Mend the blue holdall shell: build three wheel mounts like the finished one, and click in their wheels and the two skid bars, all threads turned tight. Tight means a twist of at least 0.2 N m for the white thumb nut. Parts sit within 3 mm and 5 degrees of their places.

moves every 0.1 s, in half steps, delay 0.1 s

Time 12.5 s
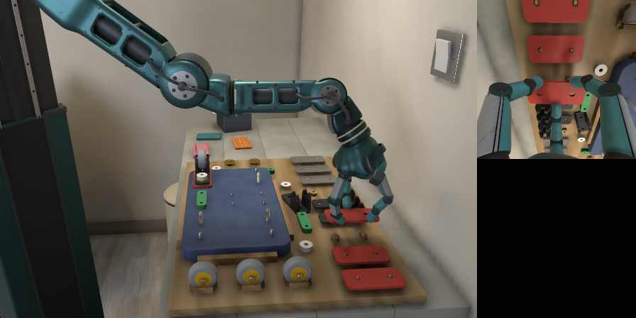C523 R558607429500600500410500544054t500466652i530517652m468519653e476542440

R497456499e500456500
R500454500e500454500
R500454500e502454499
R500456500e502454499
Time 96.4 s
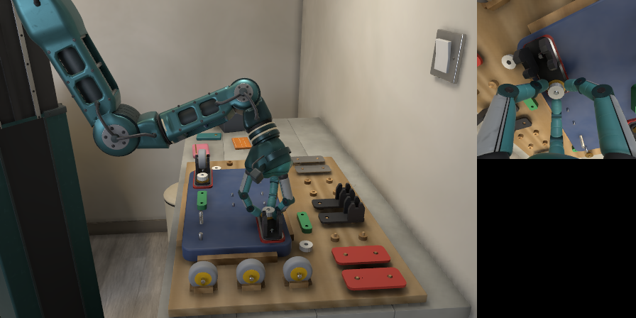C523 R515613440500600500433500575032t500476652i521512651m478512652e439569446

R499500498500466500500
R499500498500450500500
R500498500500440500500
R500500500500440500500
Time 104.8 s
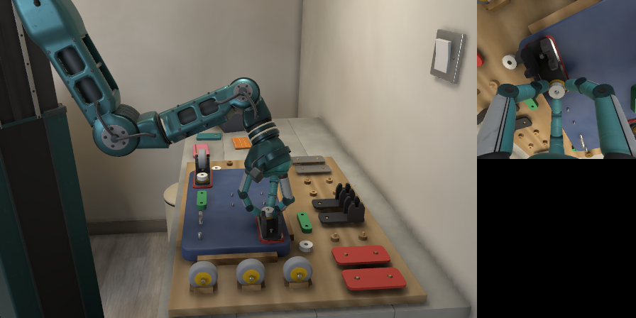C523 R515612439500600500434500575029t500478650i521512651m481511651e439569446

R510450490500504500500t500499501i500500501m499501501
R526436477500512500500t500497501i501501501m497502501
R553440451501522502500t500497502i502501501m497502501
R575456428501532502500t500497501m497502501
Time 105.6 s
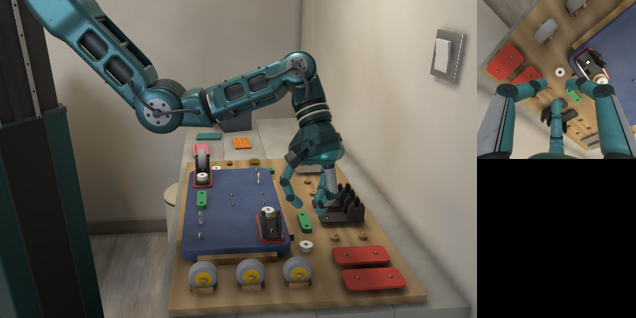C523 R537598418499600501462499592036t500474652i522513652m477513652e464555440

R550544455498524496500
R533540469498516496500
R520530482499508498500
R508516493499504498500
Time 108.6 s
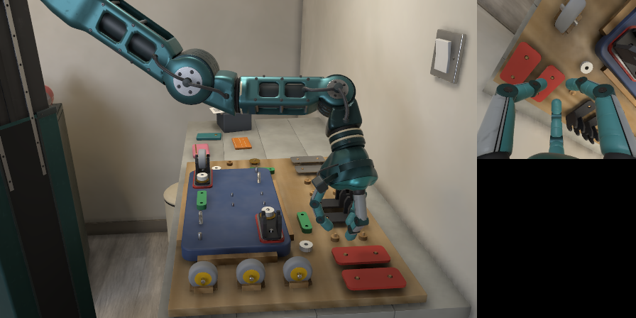C523 R549608415500600500473500596036t500474652i522513652m477513652e479541439

R486500449500510500500 B500500525
R485500447498510501500 B501500525
R485500447498510501500 B501500526
R486500449500510500500 B500500526
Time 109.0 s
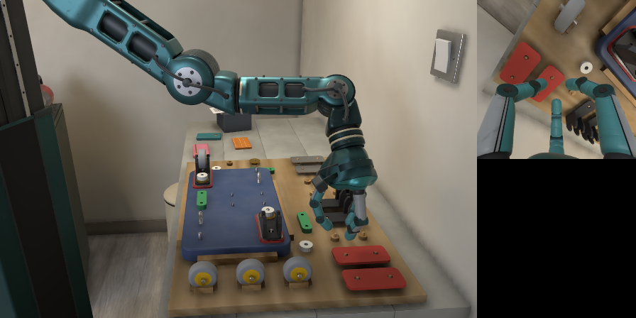C523 R549608415500600500473500596036t500474652i522513652m477513652e479541440

R486500449500510500500 B500500526
R483500448500510500500 B500500525
R484498445500510500500 B500500525
R484500445500510500500 B500500524
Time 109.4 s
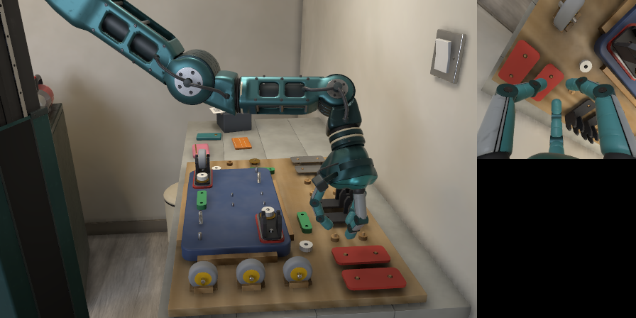C523 R549608416500600500473500596036t500474652i522513652m477513652e480542441

R485500447500510500500 B501500523
R486500449500510500500 B501500523
R487500450500510500500 B500500523
R488500452498508501500 B500500521
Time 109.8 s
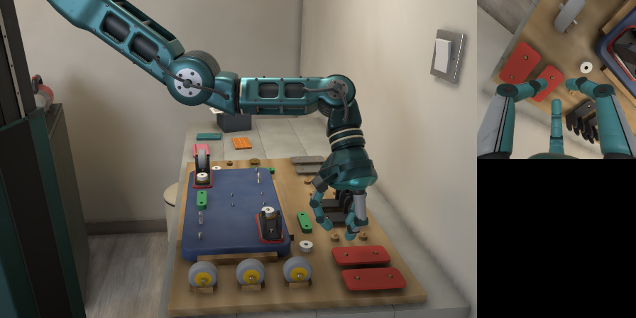C523 R549608415500600500474500596036t500474652i522513652m477513652e480542441

R486498453498508501500 B500500519
R486498453500508500500 B500500518
R488500457500508500500 B500500518
R490500460500508500500 B501500516
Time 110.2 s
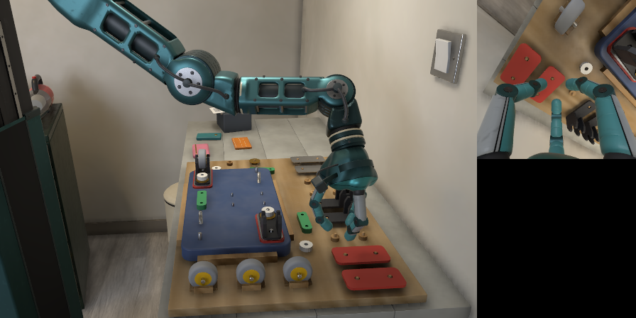C523 R549608414500600500474500597036t500474652i522513652m477513652e480542442

R490500465500508500500 B501500515
R488500465500506500500 B500500513
R490500469500506500500 B500500512
R491500471 B500500510
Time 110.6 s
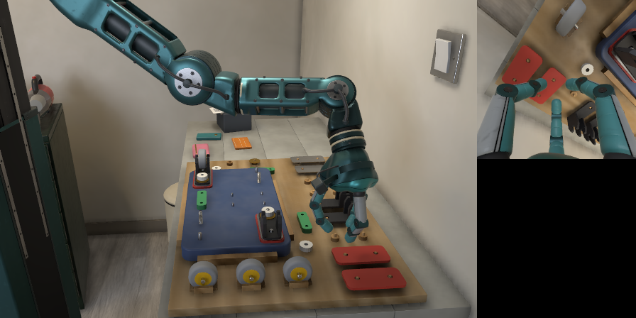C523 R549608413500600500475500597036t500474652i522513652m477513652e480542441

R493500474499504498500 B500500508
R492500477500504500500 B500500506
R494500481500504500500 B500500504
R497500486500504500500 B500500503
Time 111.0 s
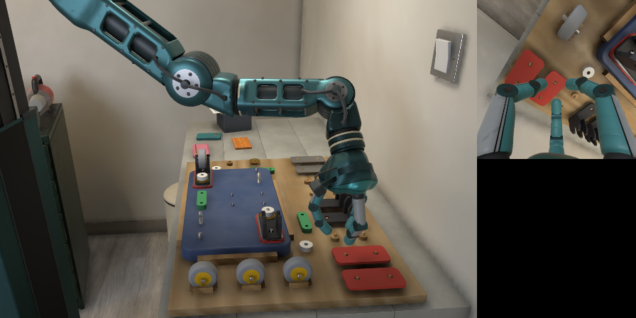C523 R548608411500600500476500597036t500474652i522513652m477513652e479542441

R497500490
R497498490
R498500492
hold
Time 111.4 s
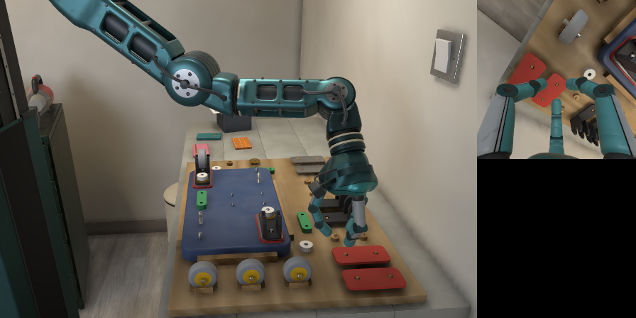C523 R548608410500600500477500597036t500474652i522513652m477513652e479542440

hold
hold
R504478495500502500500t500496500i504502500m497502500
R509450491500504500500t500490500i509505500m492505500
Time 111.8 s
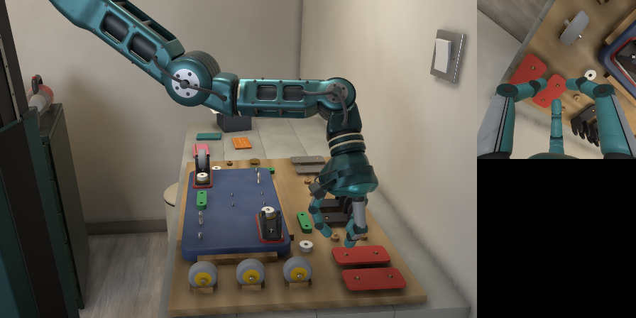C523 R548608409500600500477500597036t500474652i522513652m477513652e479542440

R518408483500508500500t500486500i512507500m488507500
R524378478500512500500
R529356473500514500500
R527356474501514502500
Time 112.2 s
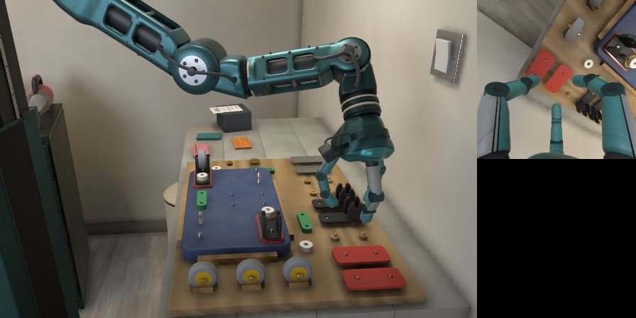C523 R552587406501600500484500599063t500460652i534520652m466520652e483536438

R525362475501512502500
R523376479500510500500
R517412484500508500500
R509450491
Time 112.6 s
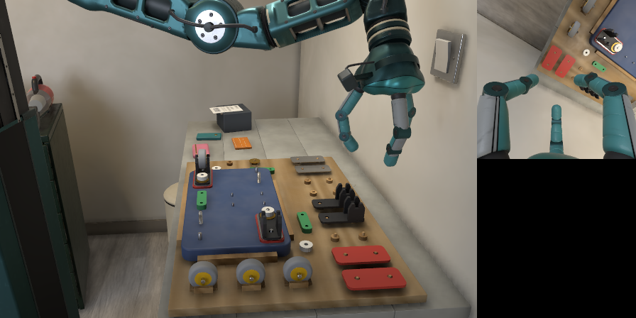C523 R557560401501600500492500600065t500459652i535520652m465520652e492518434

R504482495498502501500
hold
R503500501500500500500
hold
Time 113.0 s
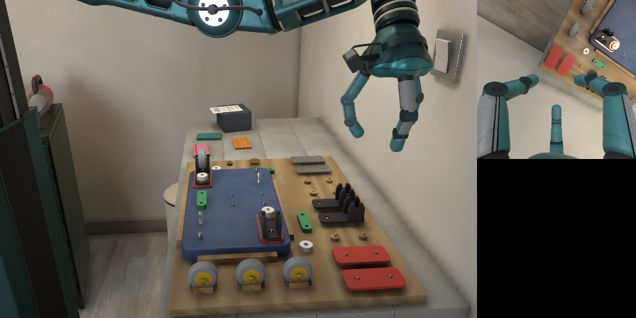C523 R558556400500600500493500600065t500459652i535520652m465520652e494511433

hold
hold
R498506501
R498514501e500514500
R500524500e500524500
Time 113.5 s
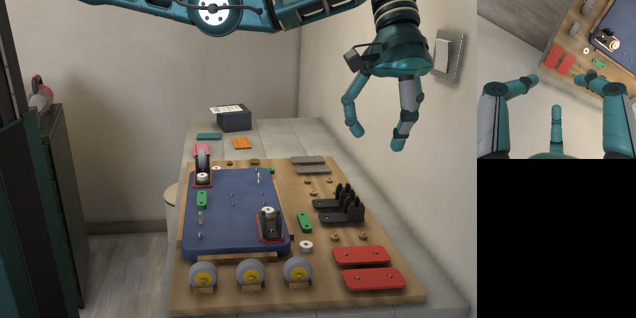C523 R558556400500600500493500600065t500459652i535520652m465520652e494511433

R500534500e502534499
R500544500e503540501
R500548500e500542500
R500542500e500538500
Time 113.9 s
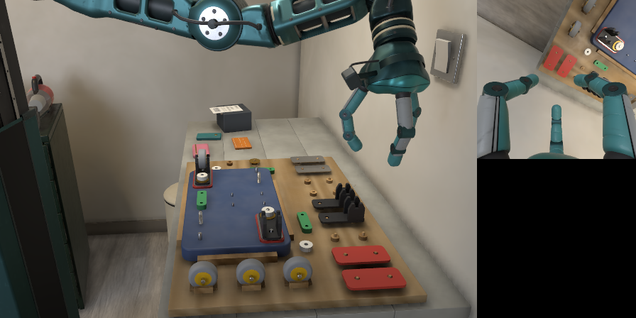C523 R558563400500600500493500600065t500459652i535520652m465520652e494518433

R500534500e500534500
R500532500e500534500
R500536500e500536500
R500538500e500538500
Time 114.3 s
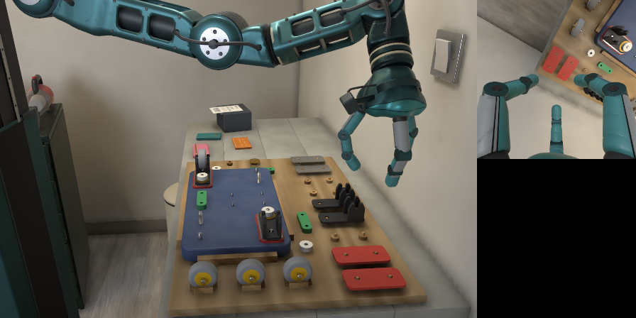C523 R558571400500600500493500600065t500459652i535520652m465520652e494525433

R500538500e500538500
R500538500e500538500
R500538500e500538500
R500538500e500538500
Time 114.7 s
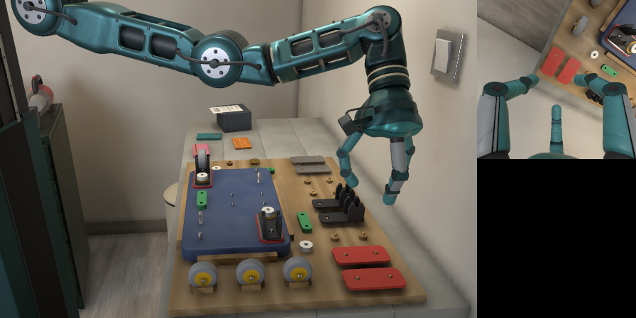C523 R558579400500600500493500600065t500459652i535520652m465520652e494533433

R500538500e500538500
R500538500e500538500
R500538500e500538500
R500538500e500538500
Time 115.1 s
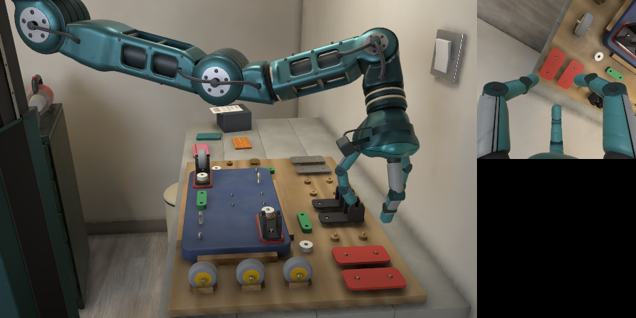C523 R558587400500600500493500600065t500459652i535520652m465520652e494541433

R500536500e500538500
R499536503e500538500
R501532502e500534500
R500534500e500536500
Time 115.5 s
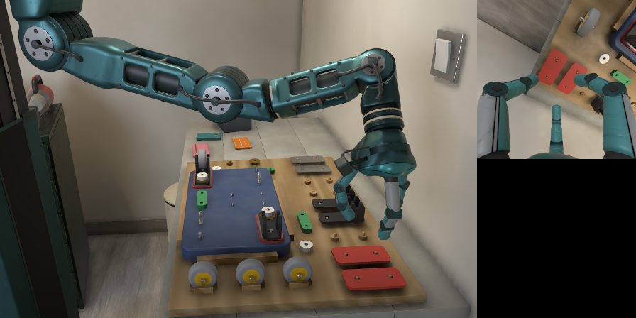C523 R558595400500600500493500600065t500459652i535520652m465520652e494549433

R500540500e500540500
R500540500e500540500
R500542500e500540500
R500538500e500538500
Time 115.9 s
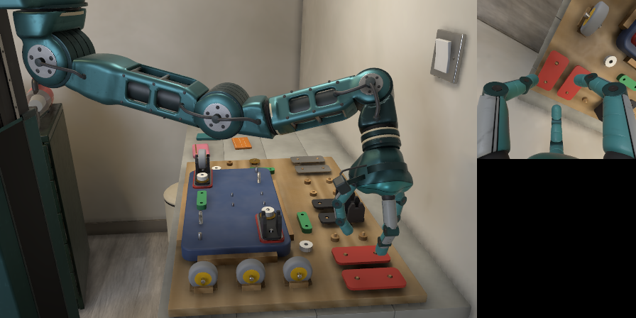C523 R558603400500600500493500600065t500459652i535520652m465520652e494557433

R498538501e500538500
R500532500e500534500
R500528500e502532499
R500520500e502528499
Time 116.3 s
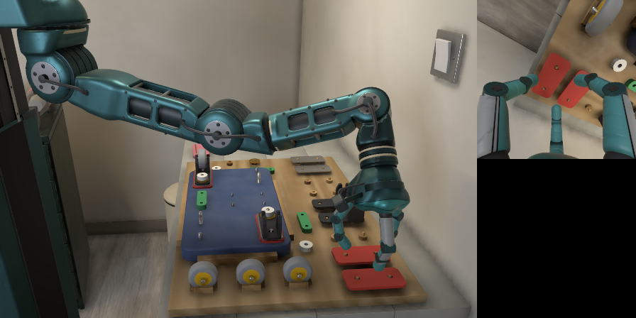C523 R558611400500600500493500600065t500459652i535520652m465520652e494565433

R500510500e502516499
hold
hold
hold
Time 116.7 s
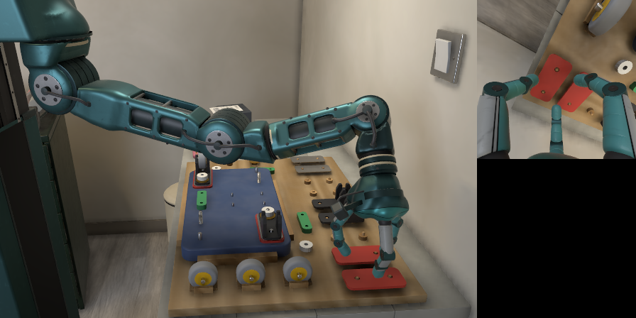C523 R558613400500600500493500600065t500459652i535520652m465520652e494568433

hold
R500510500
R498518501500502500500
R498526501
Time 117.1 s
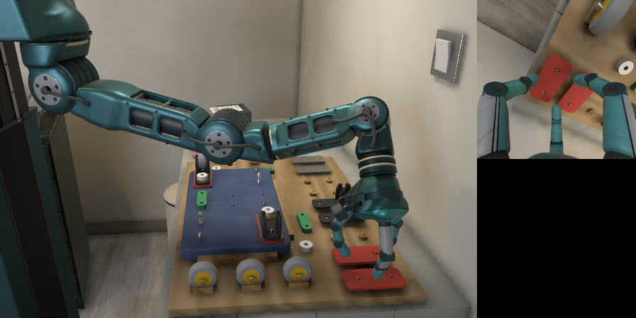C523 R558615400500600500493500600065t500459652i535520652m465520652e494569433

R500530500
R500526500
R500518500
R500510500
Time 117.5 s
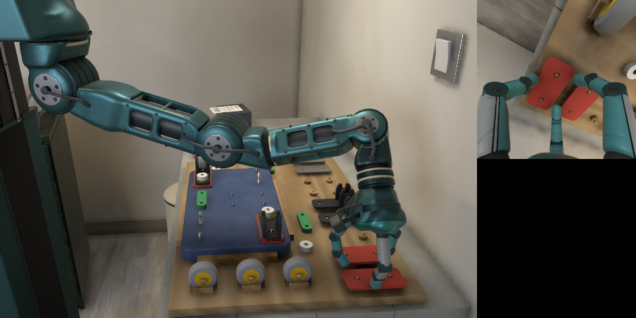C523 R558620400500600500494500600065t500459652i535520652m465520652e493571433

hold
hold
hold
hold
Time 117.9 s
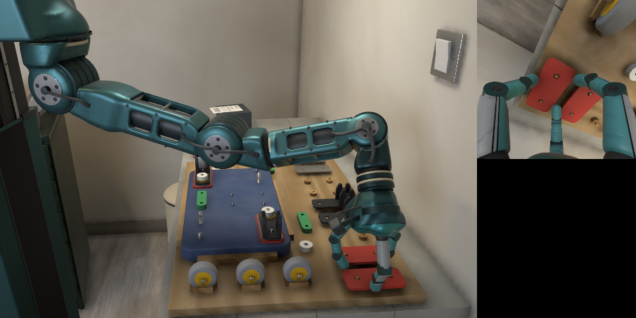C523 R558621400500600500494500600065t500459652i535520652m465520652e493571433

Rt500503500i498499500m502499500
Rt500508500i493496500m507496500
Rt500512500i490494500m510494500
Rt500511500i490494500m510494500
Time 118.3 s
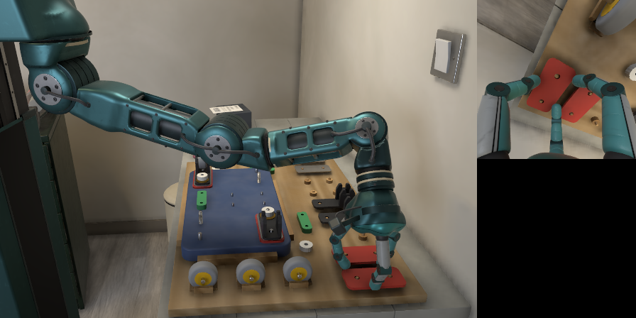C523 R558621400500600500494500600057t500464652i532518652m468518652e493571433

Rt500502499i497498499m504498499
Rt500505498i495497498m506497498
hold
Rt500506498
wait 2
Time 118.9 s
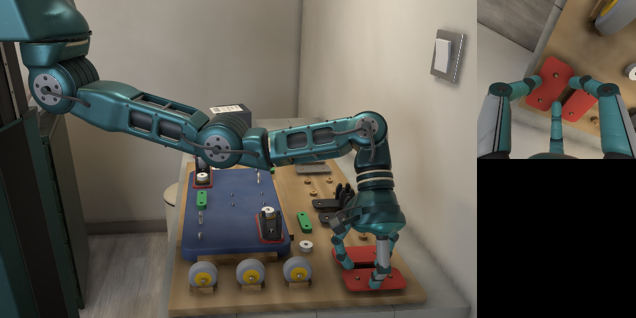C523 R558620400500600500494500600050t500464653i527516652m472516652e493571433

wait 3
R500500500
R500496500
R500492500
R500488500
R500486500
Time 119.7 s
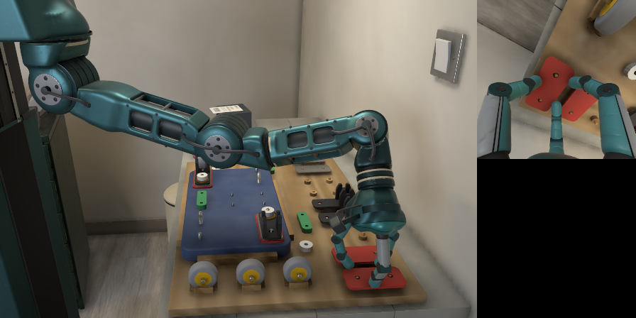C523 R558620400500600500494500600050t500464653i527516652m472516652e493571433

R500486500
R500490500
hold
hold
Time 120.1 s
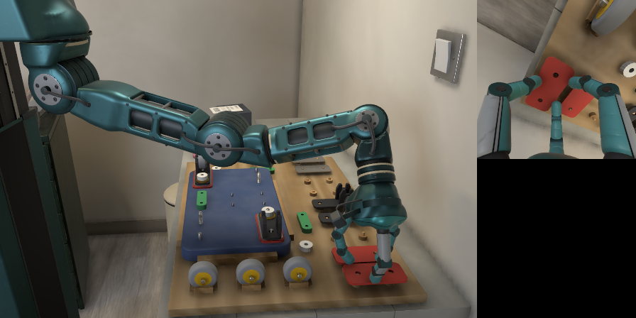C523 R558617400500600500494500600050t500464653i527516652m472516652e493570433

hold
R500498500
R500490500e500490500
R500476500e500476500
R500464500e500464500
R500456500e500458500
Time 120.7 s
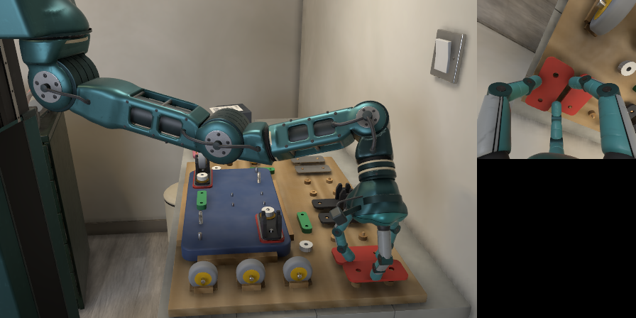C523 R558615400500600500494500600050t500464653i527516652m472516652e493568433

R500446500e502454499
R500452500e500458500
R500458500e500460500
R498462501e500460500
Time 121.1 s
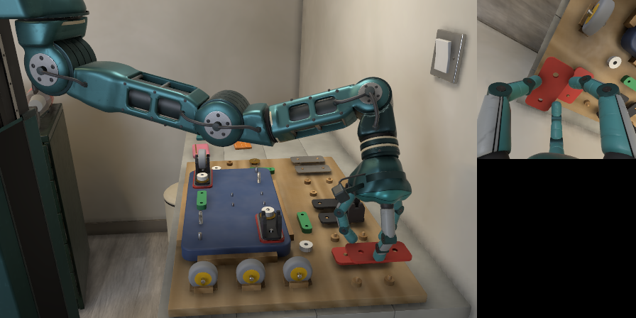C523 R558605400500600500494500600050t500464653i527516652m472516652e494559433

R500456500e500456500
R500458500e500458500
R500462500e500460500
R498460501e500460500
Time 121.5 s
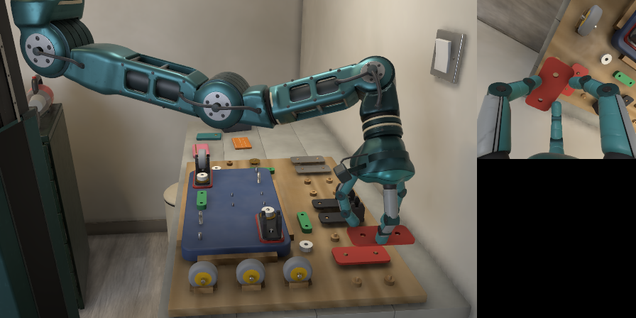C523 R558596400500600500494500600050t500464653i527516652m472516652e494550433

R500454500e500456500
R500456500e500458500
R500460500e500458500
R500458500e500458500
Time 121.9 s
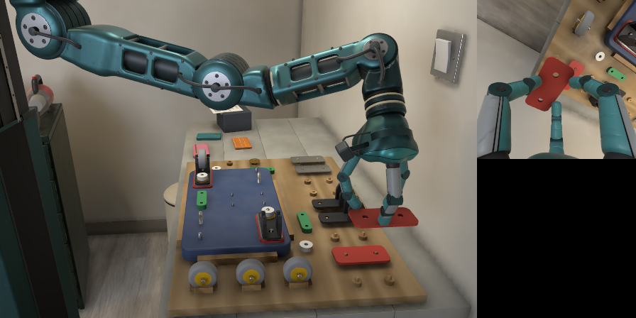C523 R558587400500600500494500600050t500464653i527516652m472516652e494541433

R500458500e500458500
R500458500e500458500
R498460501e500460500
R498462501e500460500
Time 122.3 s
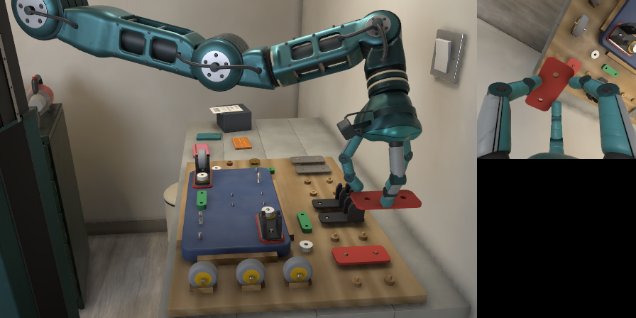C523 R558579400500600500494500600050t500464653i527516652m472516652e494532433

R500468500e498460501
R500480500e500472500
R500492500
R500498500
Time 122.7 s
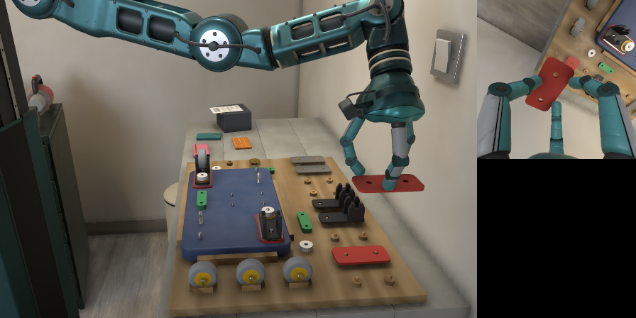C523 R558572400500600500494500600050t500464653i527516652m472516652e493525433

hold
hold
hold
R496502509500496500500
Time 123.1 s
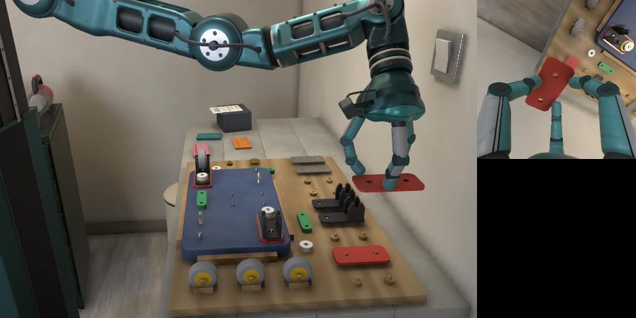C523 R558572400500600500494500600050t500464653i527516652m472516652e493525433

R492506518500490500500
R485514535500480500500
R478518548500474500500
R471526564501466502500
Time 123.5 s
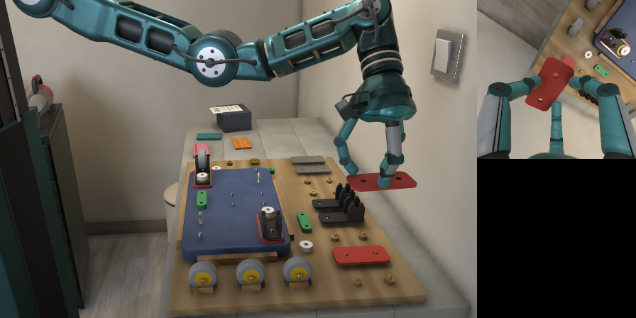C523 R556574405500600500484500599050t500464653i527516652m472516652e491532435

R466530575501462502500
R463532583500460500500
R465530583500460500500
R465528583501460502500
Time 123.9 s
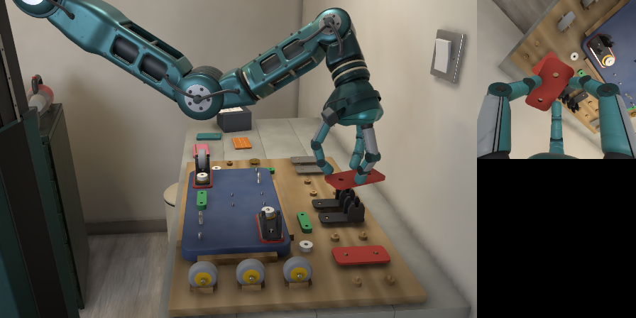C523 R548580421500600500458500591050t500464653i527516652m473516652e483550443

R466528580501460502500
R463528579500462500500
R464528581502462499500
R462528582503464501500
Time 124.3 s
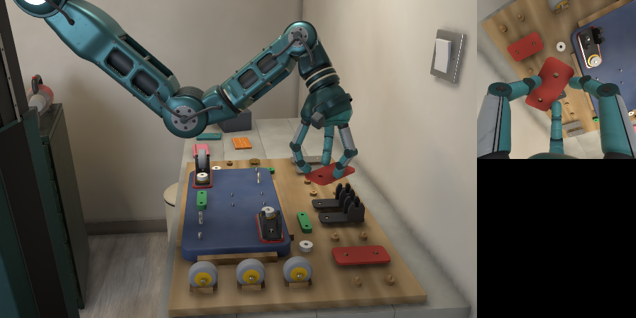C523 R541586438500600499434501575050t500464653i527516652m473516652e474562451

R462528582501464502500
R461528584501462502500
R460528585500462500500
R458528586500464500500
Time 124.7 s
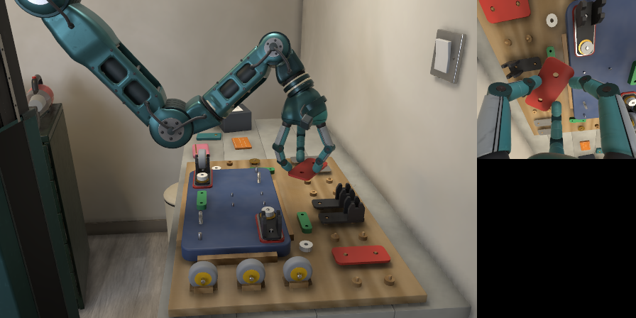C523 R533592455500600500416500555050t500464653i527516652m473516652e465570458

R457526585500464500500
R457526585503464501500
R457524585503464501500
R456524583501464502500
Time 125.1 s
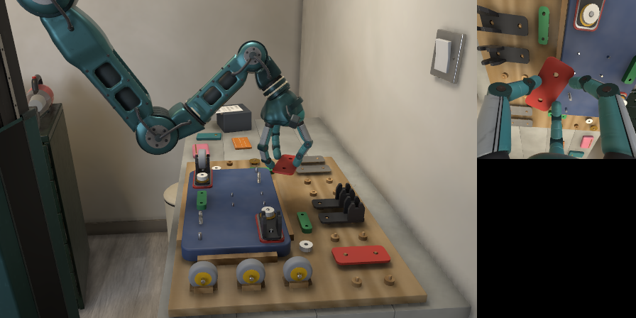C523 R523598473500600500405500531050t500464653i527516652m473516652e455576463

R455522581500466500500
R454522579500468500500
R456520574502470499500
R463520561503474501500
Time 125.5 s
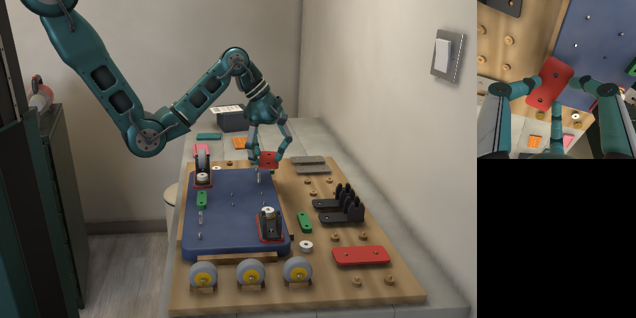C523 R514602490500600499400500507050t500464653i527516652m473516652e446579468

R471520547501480502500
R484514529501486502500
R491510516
R497506506
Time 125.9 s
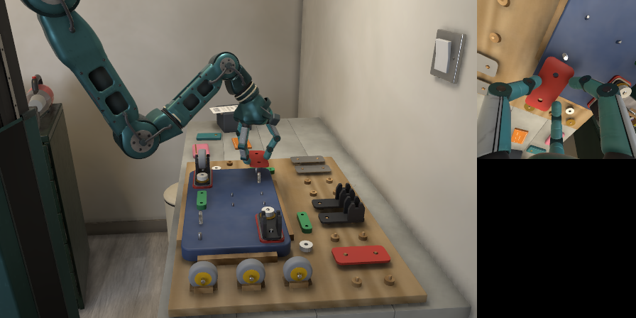C523 R509606498500600500400500494050t500464653i527516652m473516652e442581469

hold
hold
hold
hold
R499502478501498497500
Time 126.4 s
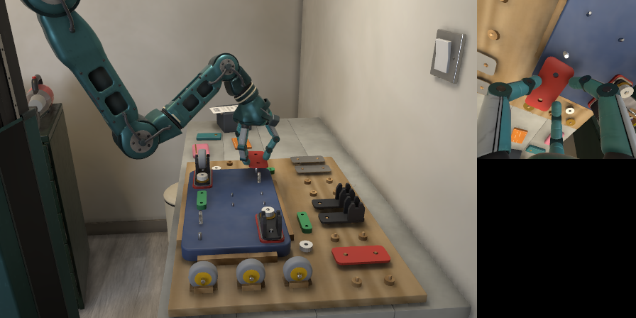C523 R508606499499600500400499494050t500464653i527516652m473516652e441581469

R500504457502498495500
R499504455502500495500
R499504469
R500506487
